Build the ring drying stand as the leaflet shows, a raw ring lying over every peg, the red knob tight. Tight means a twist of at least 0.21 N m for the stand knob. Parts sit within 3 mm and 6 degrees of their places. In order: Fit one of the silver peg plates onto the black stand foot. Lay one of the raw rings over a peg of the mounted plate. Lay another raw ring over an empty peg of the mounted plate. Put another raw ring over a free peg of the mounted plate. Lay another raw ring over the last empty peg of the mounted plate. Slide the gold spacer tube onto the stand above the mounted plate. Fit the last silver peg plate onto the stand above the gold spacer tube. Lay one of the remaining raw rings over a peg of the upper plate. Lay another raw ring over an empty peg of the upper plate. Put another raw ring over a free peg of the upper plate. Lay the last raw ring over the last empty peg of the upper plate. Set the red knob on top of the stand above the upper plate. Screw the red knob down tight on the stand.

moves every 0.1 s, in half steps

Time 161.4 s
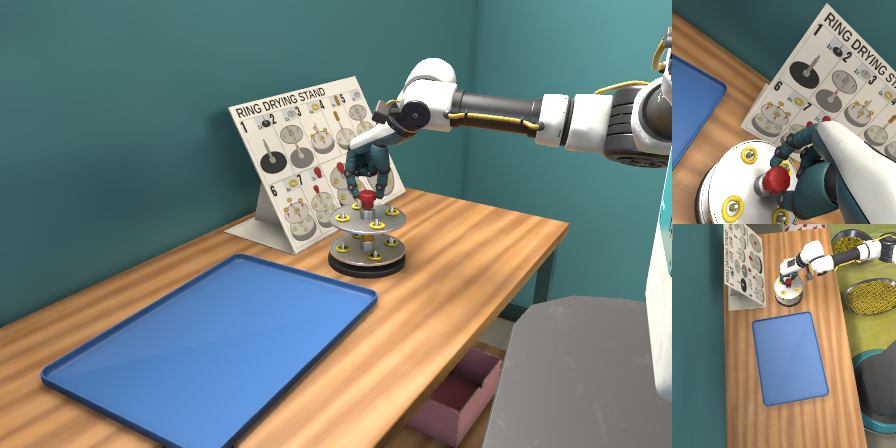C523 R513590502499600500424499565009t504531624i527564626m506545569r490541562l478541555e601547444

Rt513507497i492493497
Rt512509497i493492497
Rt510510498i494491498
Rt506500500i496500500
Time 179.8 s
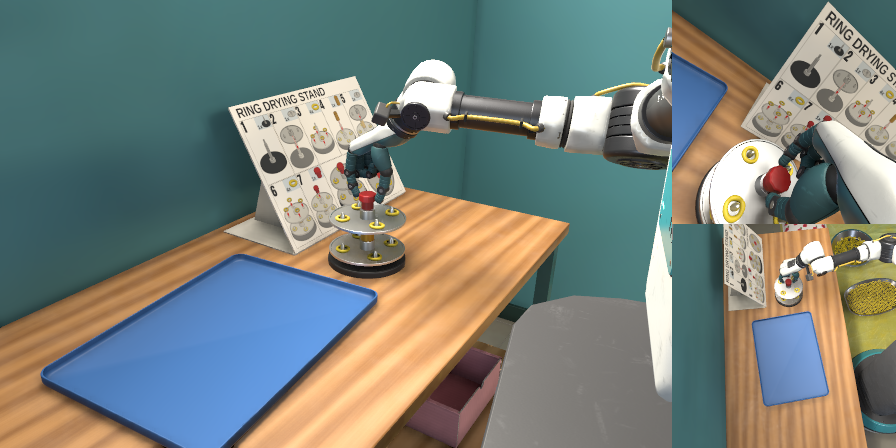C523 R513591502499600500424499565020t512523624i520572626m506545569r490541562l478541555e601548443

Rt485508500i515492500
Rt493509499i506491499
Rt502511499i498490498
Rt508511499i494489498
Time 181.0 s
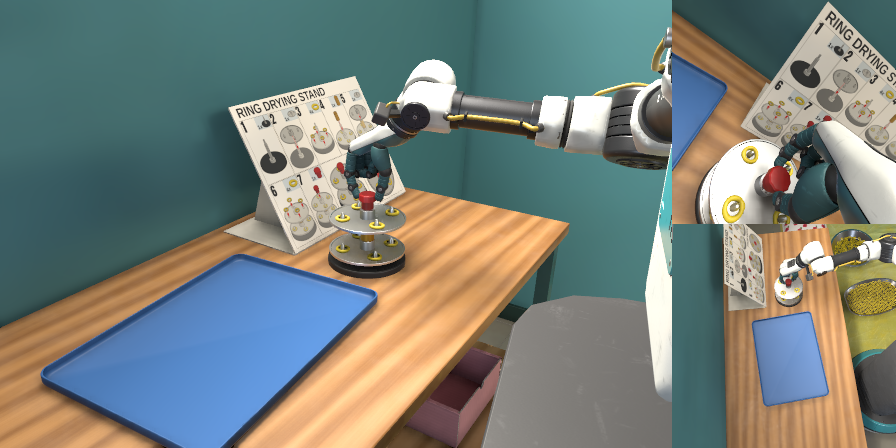C523 R513591502499600500424499564013t509528624i521567625m506545569r490541562l478541555e601548443

Rt510510498i495491498
Rt505500500i496500500
Rt503497500i498503500
Rt502496500i499504500
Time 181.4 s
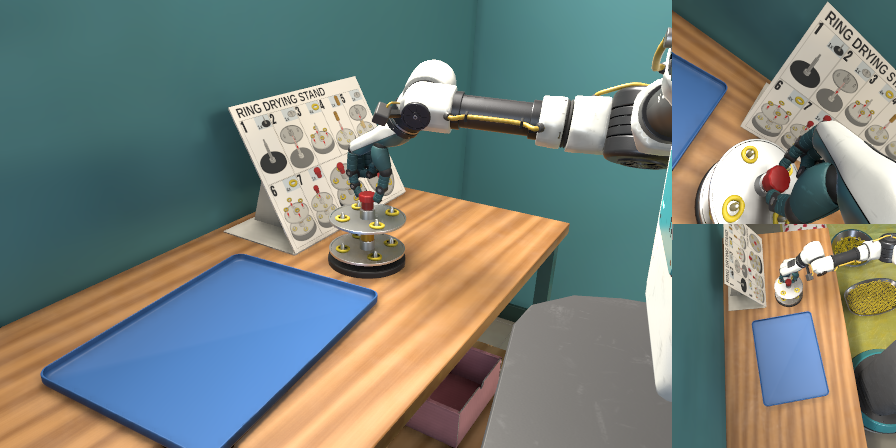C523 R513590502499600500424499565016t516526624i515569626m507545569r490541562l478541555e601548444

Rt498497500i502503500
Rt490499500i509500500
Rt484504500i516496500
Rt483508500i517492500
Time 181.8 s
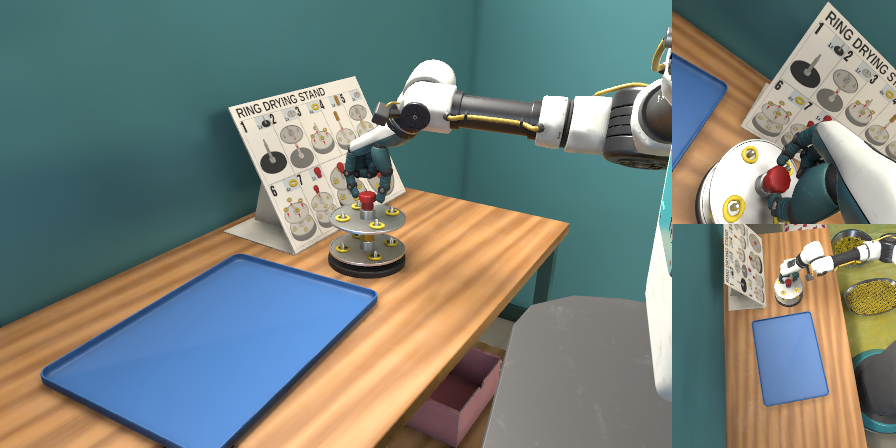C523 R513591502499600500424499565019t508524624i523571626m506545569r490541562l478541555e601548443

Rt490509499i510492499
Rt499510499i501491499
Rt506511499i495489498
Rt508510499i494490498
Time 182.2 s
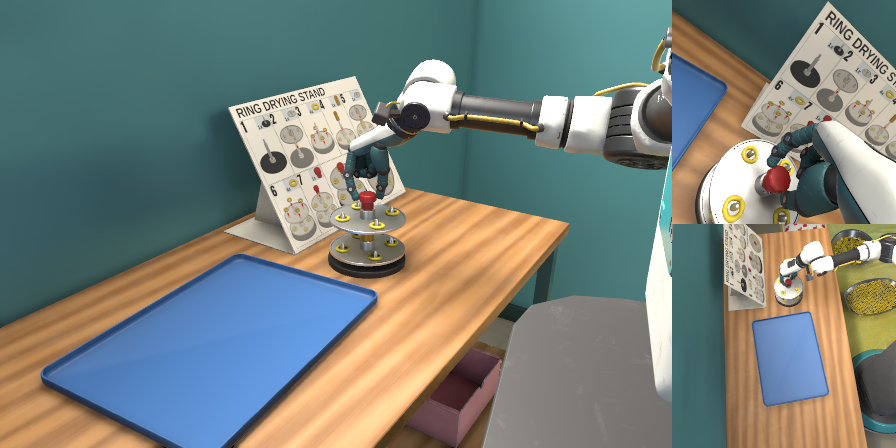C523 R513591502499600500424500565004t500534624i532561625m506545569r490541562l478541555e601548443

Rt509506500i495493498
Ri494494498
Rt510505499i493495498
Rt511505498i492495497
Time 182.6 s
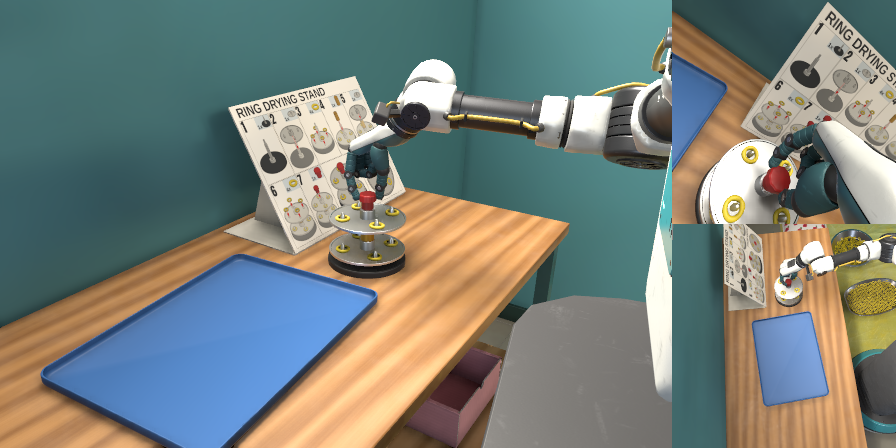C523 R513590502499600500424499565006t502533624i529562626m506545569r490541562l478541555e601548443

Rt513505498i492494497
Rt513507498i492493497
Rt512508498i493492498
Rt511510497i494491497
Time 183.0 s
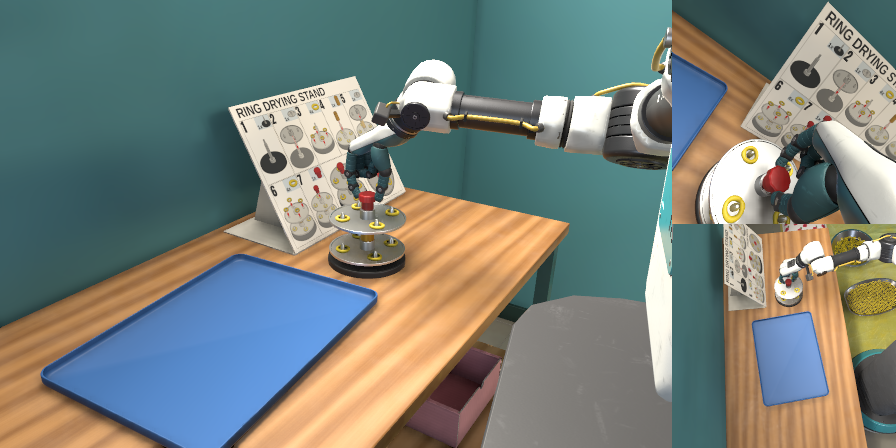C523 R512591502499600500424499564013t511528625i519567625m506545569r490541562l478541555e601548444

Ri497490498
Rt504498500i498501500
Rt502495500i499504500
R504504499t500495500i501504500
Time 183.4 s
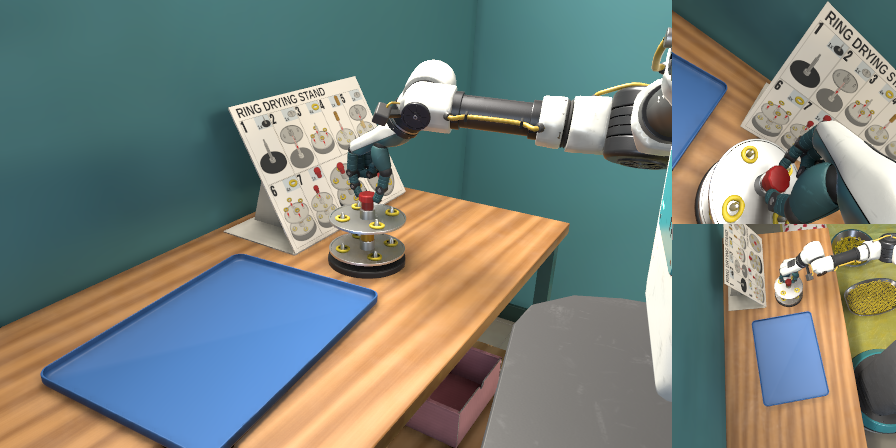C523 R513591502499600500424499565017t517526624i515569626m507545569r490541562l478541555e601548444

Rt493498500i506502500
Rt485502500i513498500
Rt482507500i517493500
Rt486509499i513492499
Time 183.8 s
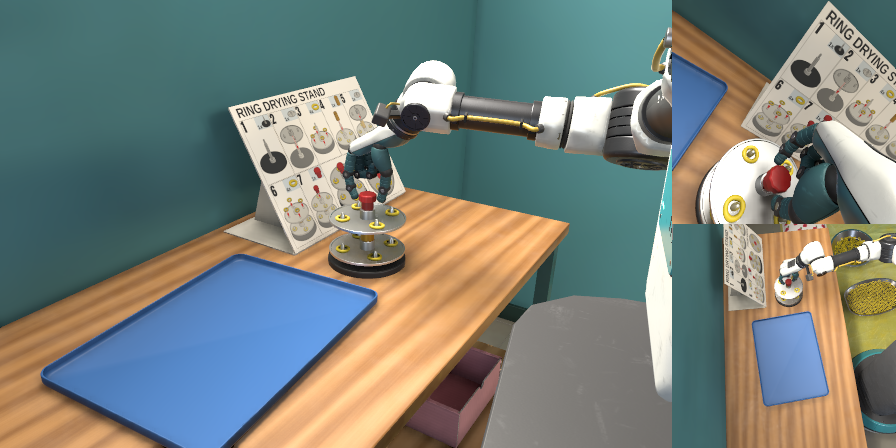C523 R513591502499600500424500565017t504525625i527569626m506545569r490541562l478541555e601548443

Rt496510499i505491499
Rt504511499i497490498
Rt508511499i493489498
Rt509506500i495493498
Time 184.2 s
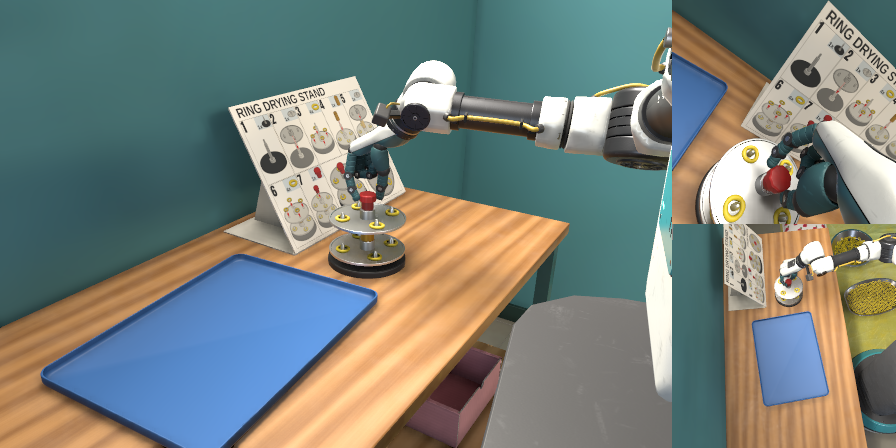C523 R513591502499600500424500565004t500534624i531561625m506545569r490541562l478541555e601548443

Ri495494498
Rt510505500i494494498
Rt511505499i493495498
Rt512505498i492494497
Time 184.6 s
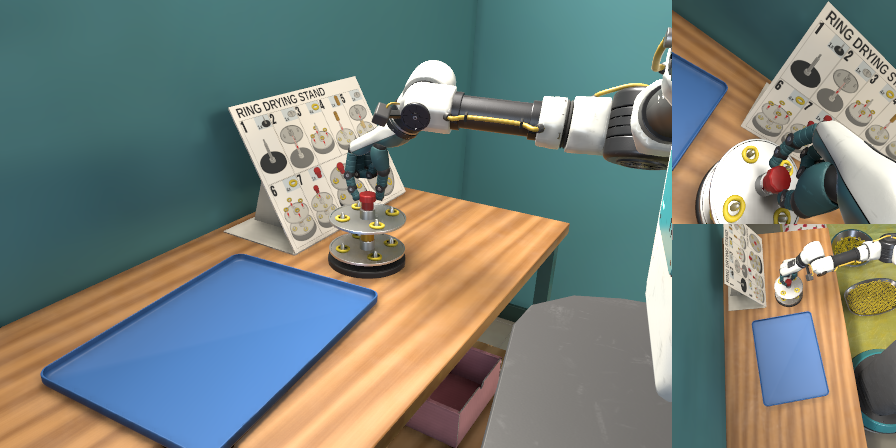C523 R513591502499600500424499564008t503532624i528563626m506545569r490541562l478541555e601548443

Rt513506497i492494497
Rt512508497i492492497
Rt511509497i493491497
Rt509510498i495490498
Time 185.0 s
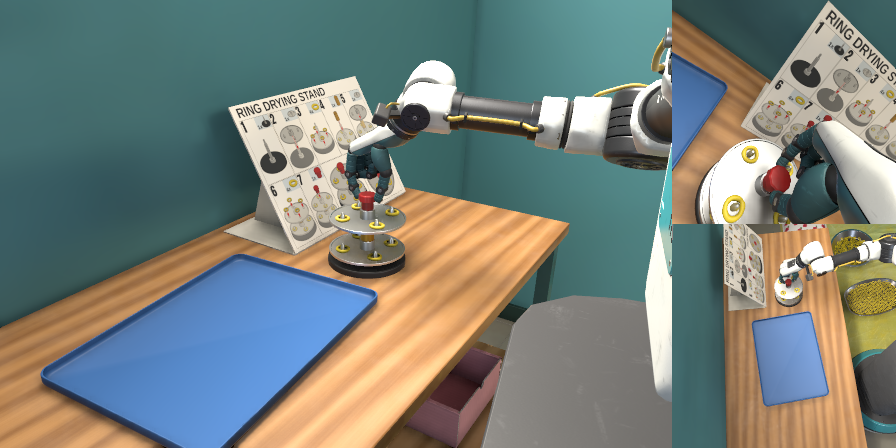C523 R513591502499600500424499565014t513527624i518567625m506545569r490541562l478541555e601548443

Rt505500500i497501500
Rt503497500i499503500
Rt501496500i499504500
Rt496497500i503503500
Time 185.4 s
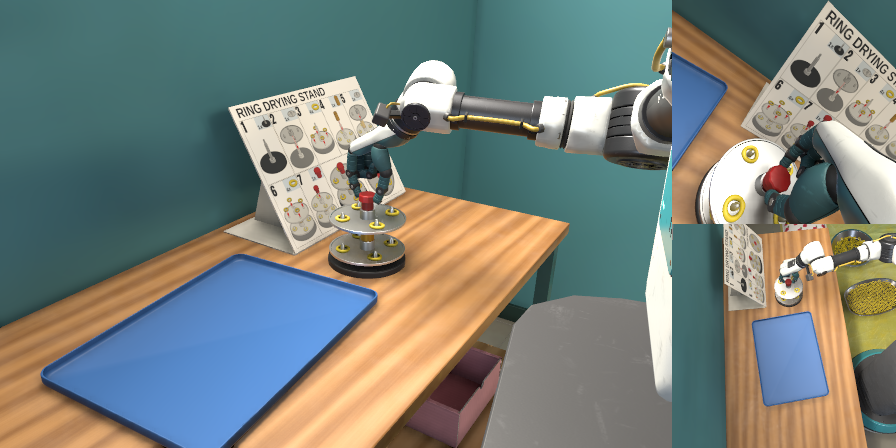C523 R513591502499600500424499565018t517525624i515571625m507545569r490541562l478541555e601548443

Rt488500500i511500500
Rt483505500i517495500
Rt484508500i516492500
Rt492509499i508491499
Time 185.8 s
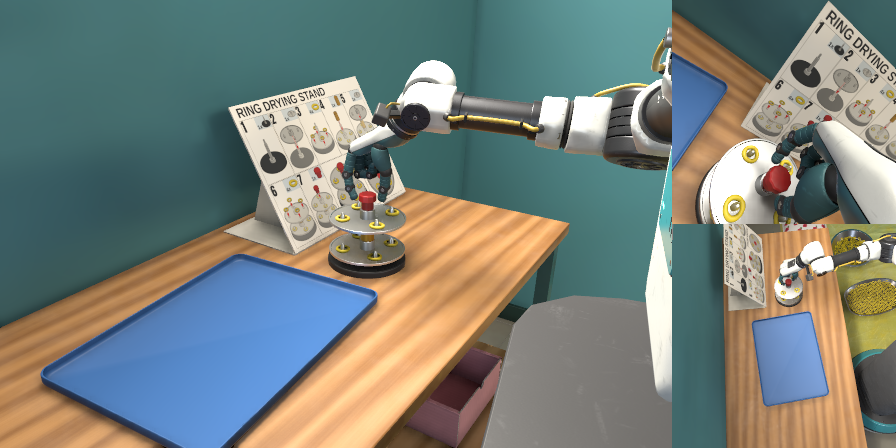C523 R513591502499600500424500565014t501527625i531568626m506545569r490541562l478541555e601548443

Rt501510499i500490498
Rt507511499i494489498
Rt509507500i494492499
hold
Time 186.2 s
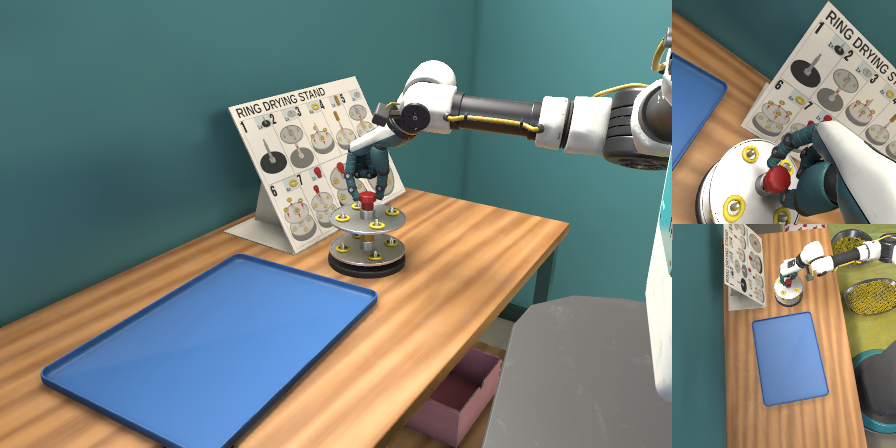C523 R513591502499600500424499565004t500534624i531561625m506545569r490541562l478541555e601548443

Rt509505500i494494498
Rt510505499i493494497
Rt511505498i492495497
Rt513506498i492494497
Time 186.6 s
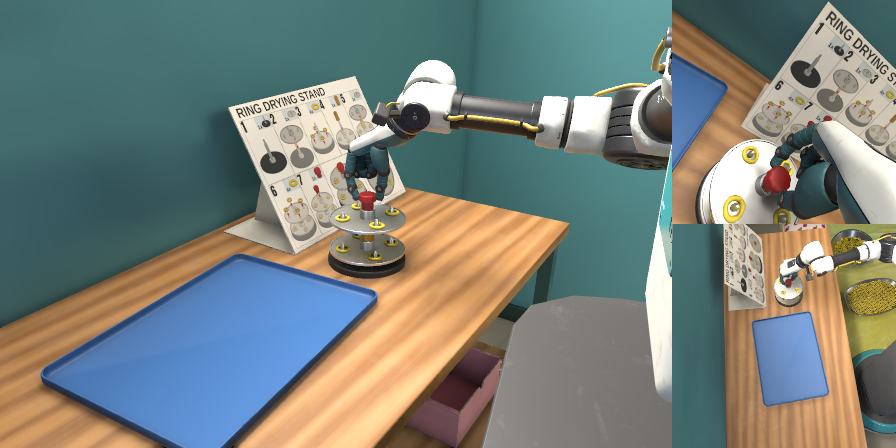C523 R512591502499600500424499564009t504531624i526564626m506545569r490541562l478541555e601548443

Rt513507497i492493497
Rt512509497i493492497
Rt511510497i495491497
Rt506500500i496500500
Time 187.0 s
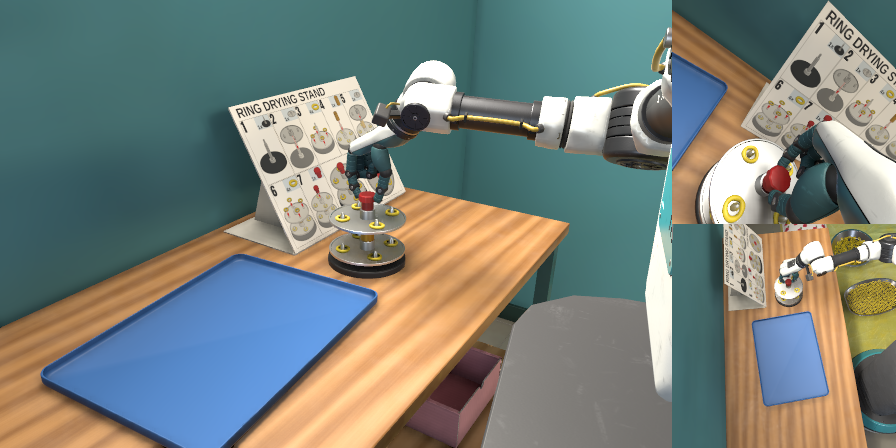C523 R513591502499600500424499565014t514527624i517568625m506545569r490541562l478541555e601548443

Rt503498500i498502500
Rt502496500i499504500
Rt498496500i501503500
Rt491498500i508501500
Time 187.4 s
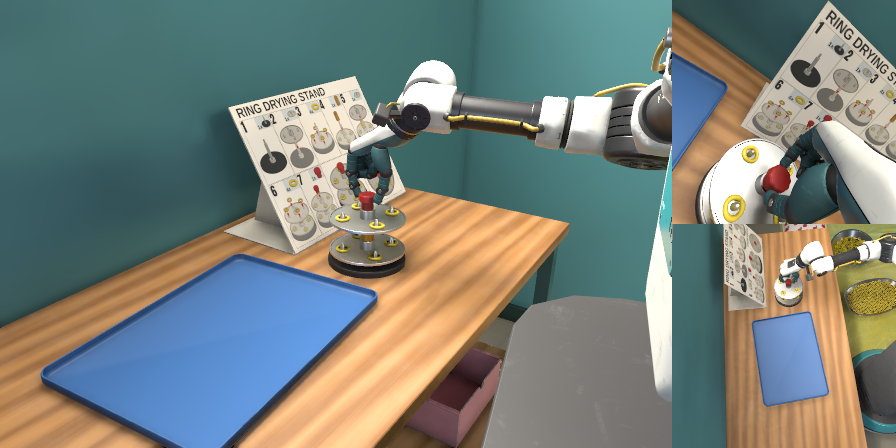C523 R513591502499600500424500565019t517524624i515571625m507545569r490541562l478541555e601548443

Rt484503500i515497500
Rt482508500i517493500
Rt488509500i511491500
Rt498510499i503491499
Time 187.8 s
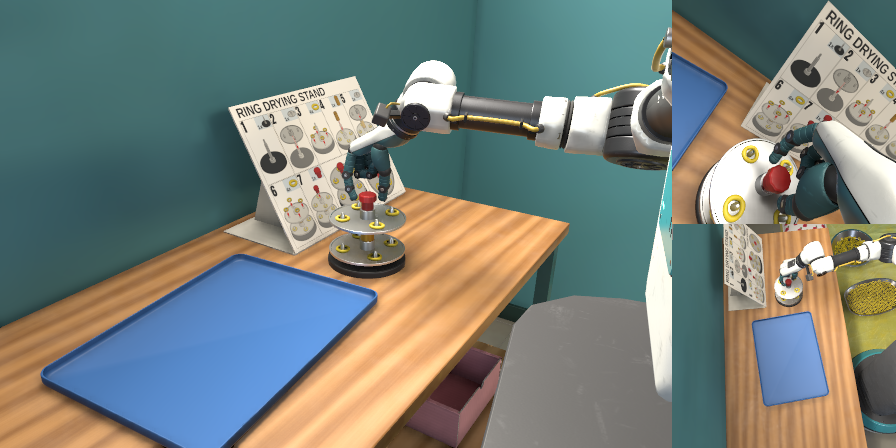C523 R513591502499600500424500565012t498529625i533566626m506545569r490541562l478541555e601548443

Rt506511499i496489498
Rt509511499i494489498
Rt508506500i494493499
Rt509505499i494494498
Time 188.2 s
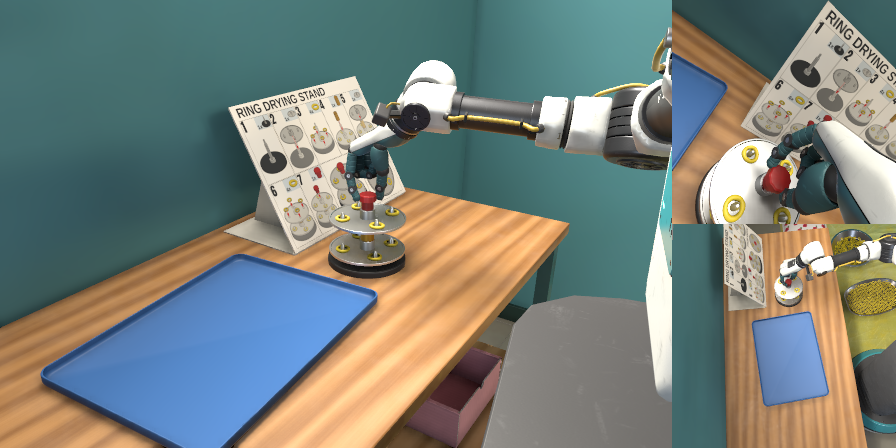C523 R513591502499600500424499565004t500534624i531560626m506545569r490541562l478541555e601548443

Rt510505499i494495497
Rt511505498i493495497
Rt512506498i492494497
Rt513507498i492494498
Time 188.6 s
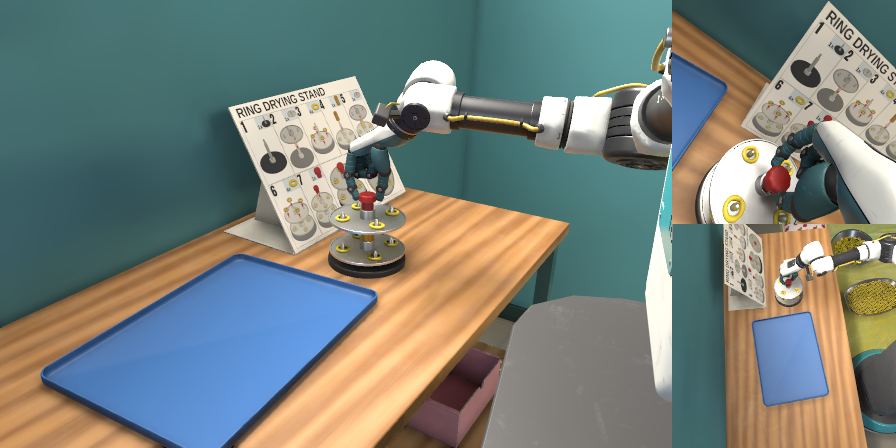C523 R513591502499600500424499565010t506530624i525565625m506545569r490541562l478541555e601548443

Rt512508497i492492497
Rt511509497i494491497
Rt509510497
Rt504499500i497501500
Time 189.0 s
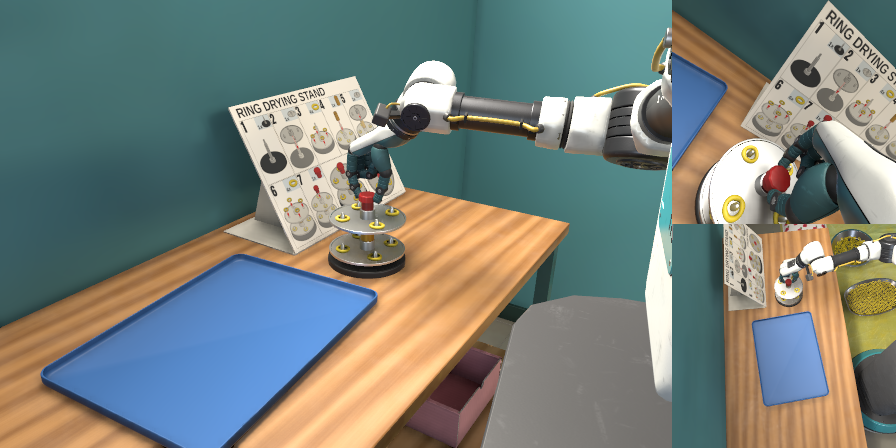C523 R513591502499600500424499565014t515527624i516568625m506545569r490541562l478541555e601548443

Rt502496500i498504500
Rt501496500i499504500
Rt495497500i505502500
Rt487501500i512499500
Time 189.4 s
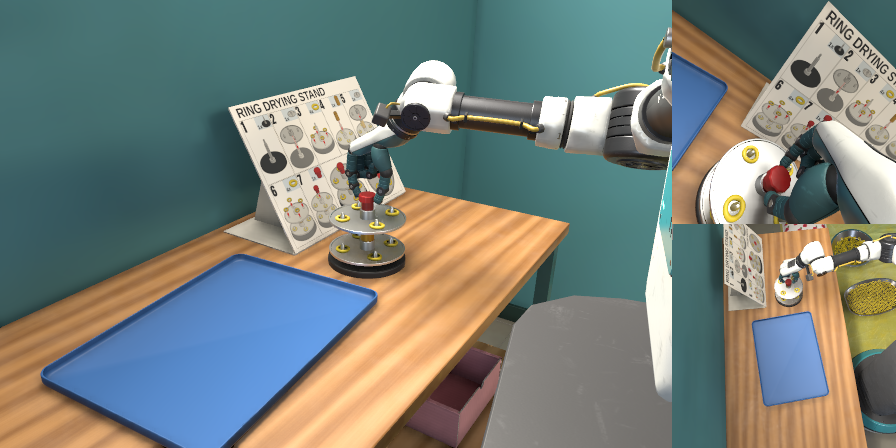C523 R513591502499600500424499565020t516524624i515572625m507545569r490541562l478541555e601548443

Rt482506500i517494500
Rt484508500i515492500
Rt493509499i506491499
Rt503511499i498490498
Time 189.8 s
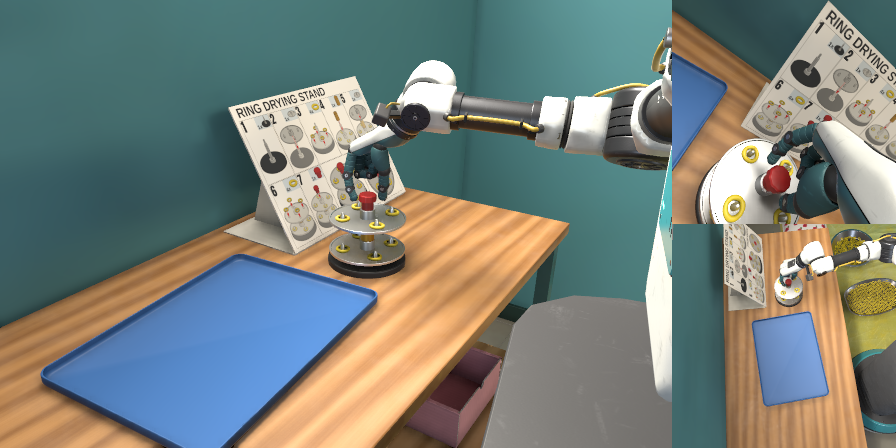C523 R513591502499600500424500565009t497530624i533564625m506545569r490541562l478541555e601548443

Rt508511499i493489498
Rt509507500i494492499
Rt509505500i495494499
Rt510505500i495494498
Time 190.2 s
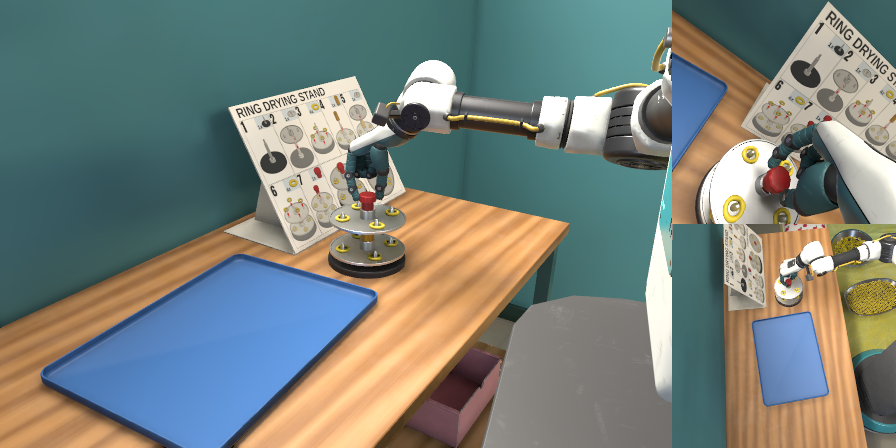C523 R513591502499600500424499565005t501534624i530561626m506545569r490541562l478541555e601548443

Rt511505499i494494497
Rt512505498i493494497
Rt513506498i492494497
Rt513507497i492493497
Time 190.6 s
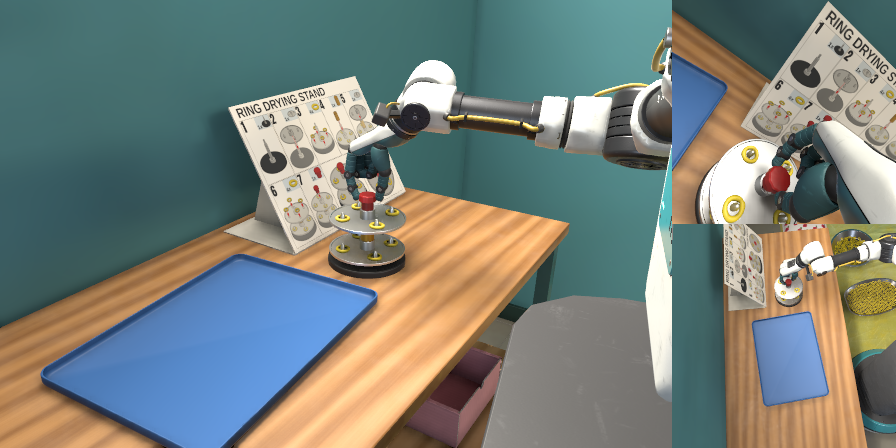C523 R513591502499600500424499565011t507529624i524565626m506545569r490541562l478541555e601548443

Rt512509497i492492497
Rt510510497
Rt505500500i496500500
Rt503497500i498503500
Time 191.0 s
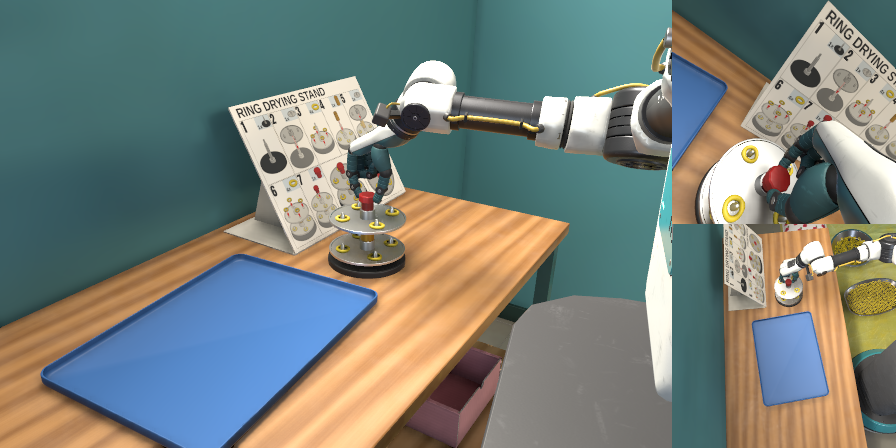C523 R513591502499600500424499565014t516527624i515568625m507545569r490541562l478541555e601548443

Rt502496500i499504500
Rt498497500i502503500
Rt490499500i509500500
Rt483504500i515496500
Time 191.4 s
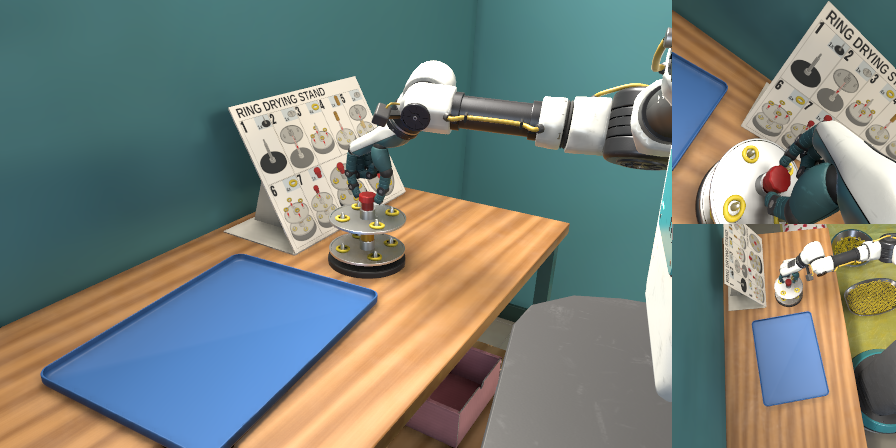C523 R513591502499600500424500565020t514523624i518572626m507545569r490541562l478541555e601548443

Rt483508500i517492500
Rt489509500i510492500
Rt499510499i501491499
Rt507511499i495489498
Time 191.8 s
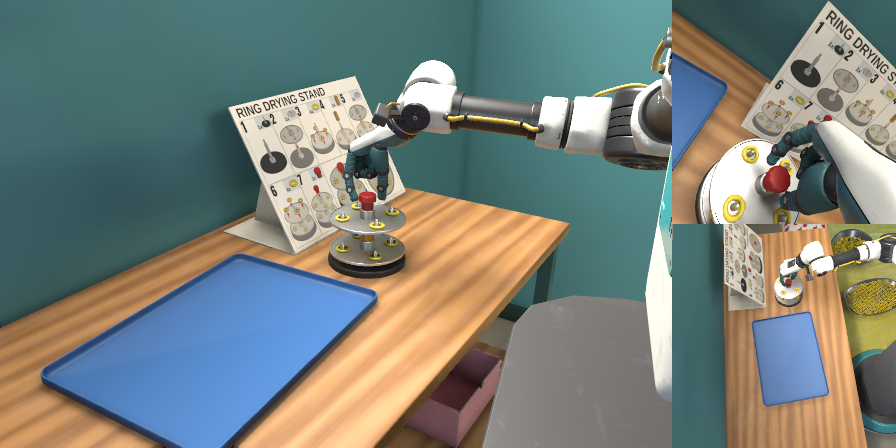C523 R513591502499600500424500565007t498532624i533563625m506545569r490541562l478541555e601548443

Rt509510499i494489498
Rt509506500i495493498
Rt509505500i494494498
Rt510504499i493494497
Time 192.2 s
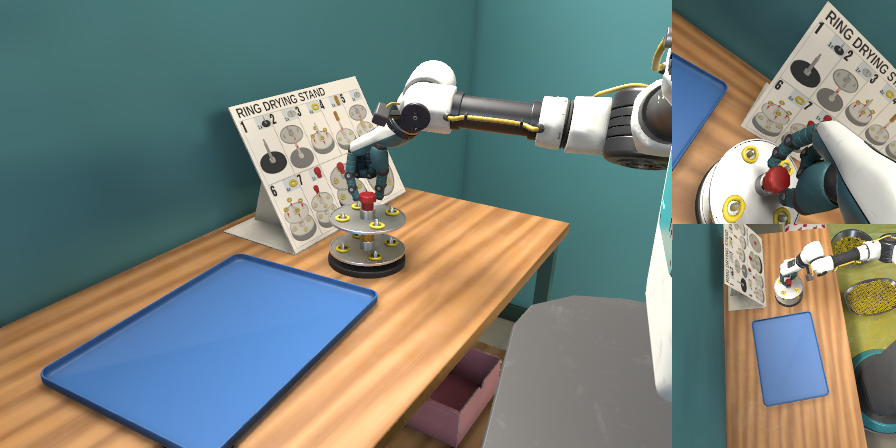C523 R513591502499600500424499565005t501534624i530562626m506545569r490541562l478541555e601548443

Rt512505498i493494497
Rt512505498i492494497
Rt513507497i492493497
Rt513508497i492492497
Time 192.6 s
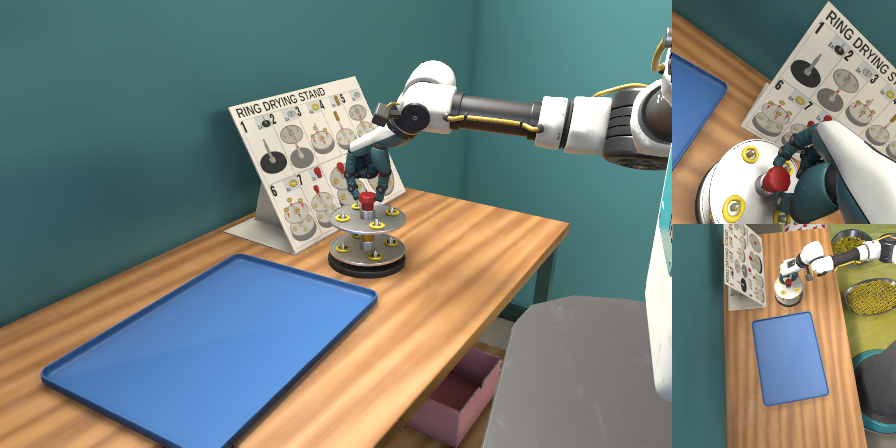C523 R513591502499600500424499564012t508529624i522566626m506545569r490541562l478541555e601548443

Rt512509497i494491497
R504502499
Rt504498500i498501500
Rt503496500i499504500
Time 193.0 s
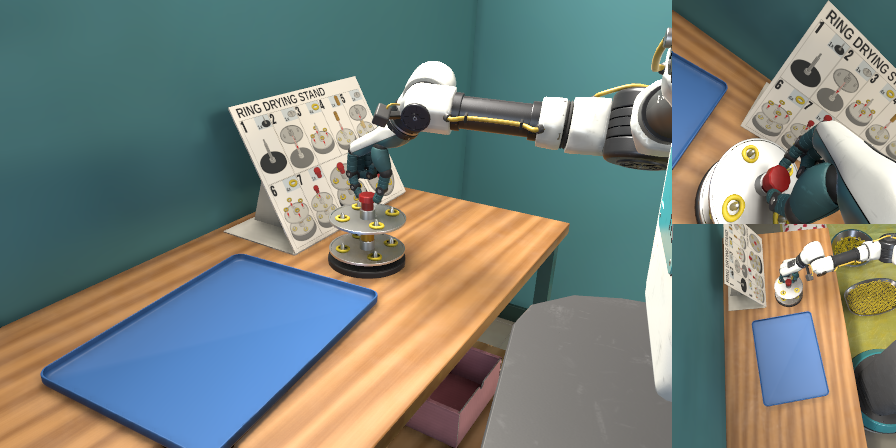C523 R513591502499600500424499564015t516527624i515568625m507545569r490541562l478541555e601548443

Rt500496500i500504500
Rt493498500i506502500
Rt485502500i513498500
Rt482507500i517493500
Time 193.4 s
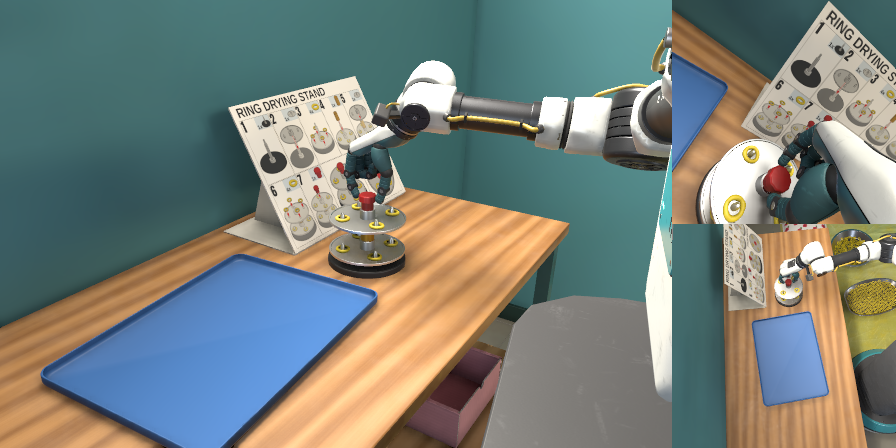C523 R512591502499600500424499565019t510524624i521571625m506545569r490541562l478541555e601548443

Rt487509500i513492500
Rt496509500i505491500
Rt504510499i497490498
Rt508511499i493489497
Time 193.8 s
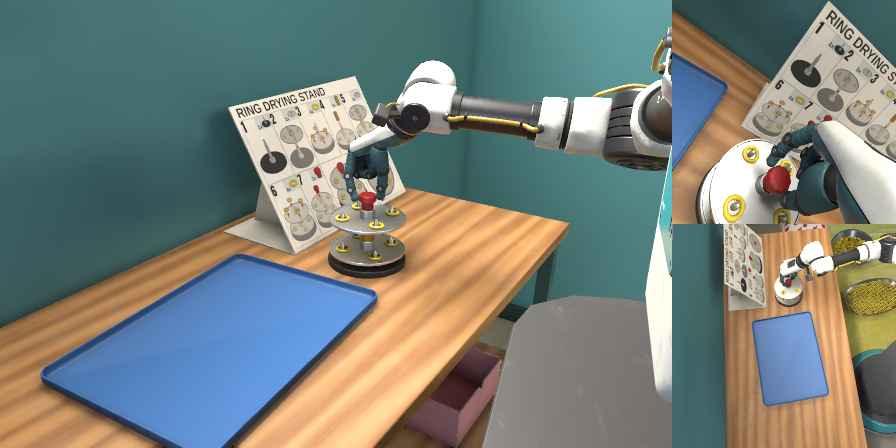C523 R513591502499600500424500565005t499533624i532561625m506545569r490541562l478541555e601548443

Rt509507500i495493498
Rt509506500i495494498
Rt510505499i495494498
Rt511505499i493495498
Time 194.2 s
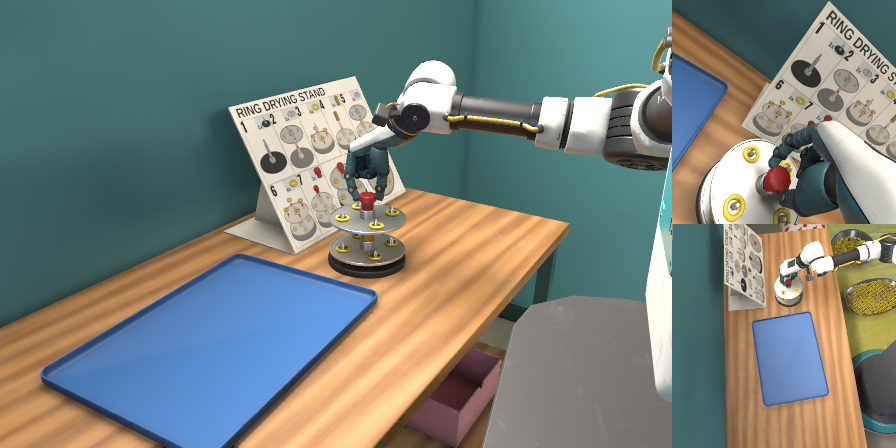C523 R513591502499600500424500564006t502533624i529562625m506545569r490541562l478541555e601548443

Rt513505498i492495497
Rt513506498i491494497
Rt514507497i492493497
Rt513509498i493492498
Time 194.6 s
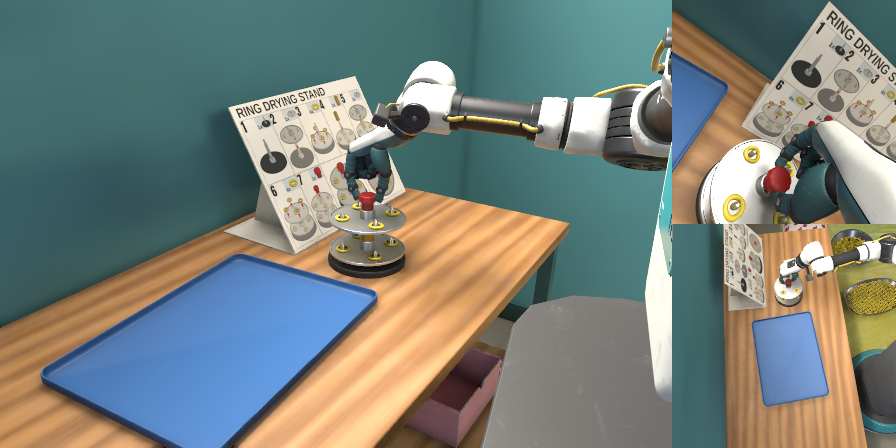C523 R512591502499600500423499564013t508528624i520567625m506545569r490541562l478541555e601548443

Rt512510498i495491498
Rt508509498i497492498
Rt507503499i498497499
R504502499t506496500i498503500
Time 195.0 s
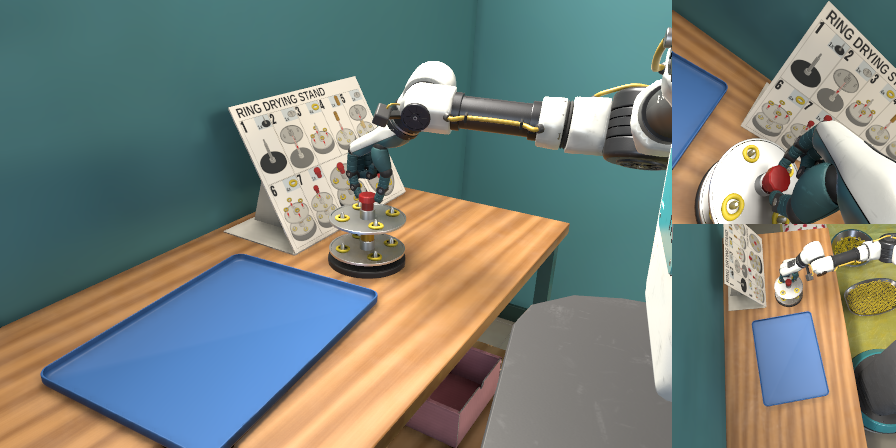C523 R513591502499600500423499564015t513527624i515568625m507545569r490541562l478541555e601548443

Rt506495500i498504500
Ri499504500
Rt500498500i501502500
hold
Rt498500500
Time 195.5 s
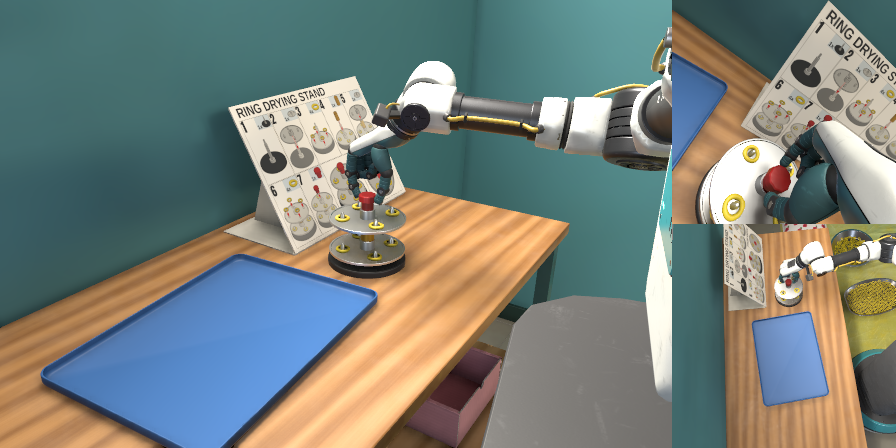C523 R513591502499600500424500565021t516523624i515572626m507545569r490541562l478541555e601548443

Rt499500500m500500501
Rt499499500m500499504r500500502l500500502
Rt499499500m500499504
Rt499504500i500495500m500499504r500499504l500499504
hold
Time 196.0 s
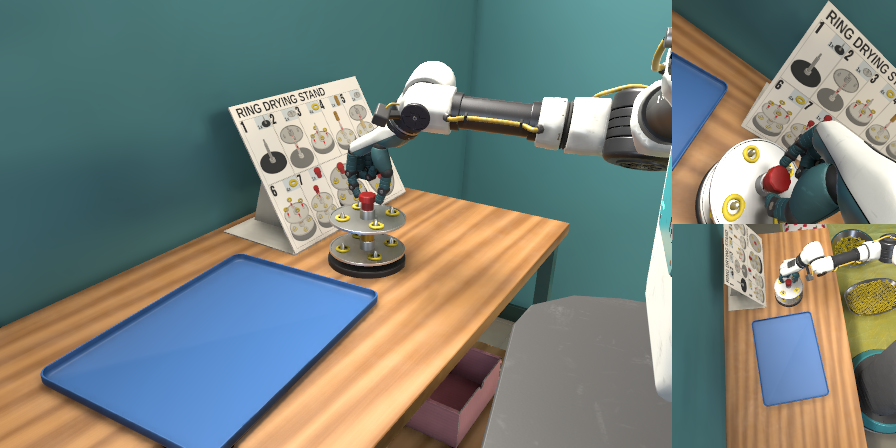C523 R513591502499600500424500565018t515524624i515570626m507543574r490541565l478540558e601548443

Ri500495500
Rt500503500i500499499
Rt500499500i500498499
Rt501512497i502485496m500500498r500500499l501500499
Rt502524492i504473491m500500497r500500497l501500497
Rt503533487i505465486
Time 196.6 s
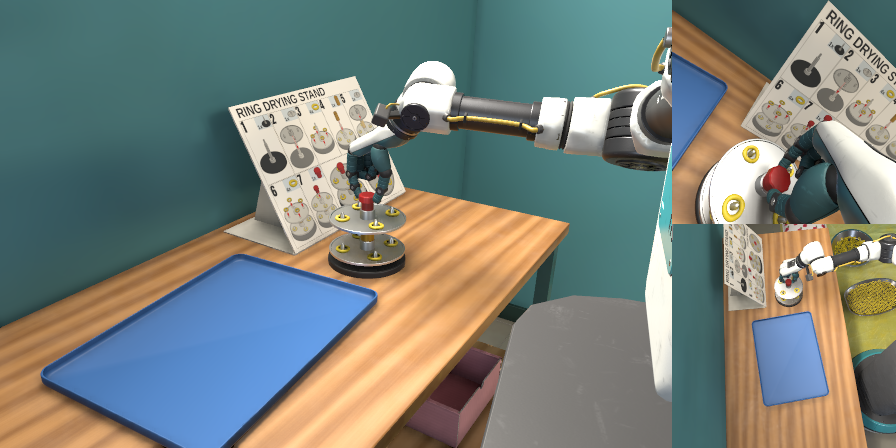C523 R512591502499600500424499565013t515528624i516567625m507543572r490540564l479540558e601548443

R504502499500502500500m500500497r500500497
R504502499500510500500m500500497r500500497l500500498
R504502499499518497500i504467485m500500497l500500498
R504502499499524497500t504532487m500500497r500500497l500500498
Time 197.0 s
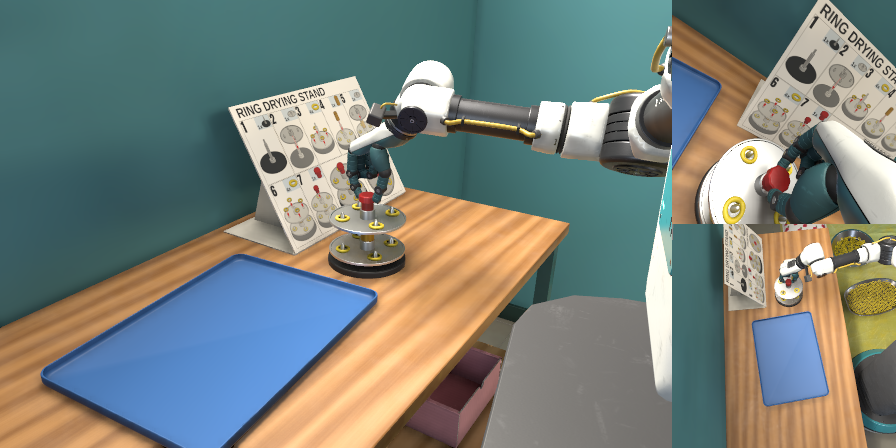C523 R512591502500600500429500570012t514528624i517566625m507544569r491540561l479540555e600550443

R504502499500526500500m500500497r500500497l501501498
R506502500500526500500
R508502501500526500500t508532487m500500497r499501497l500501498
R508502503500526500500
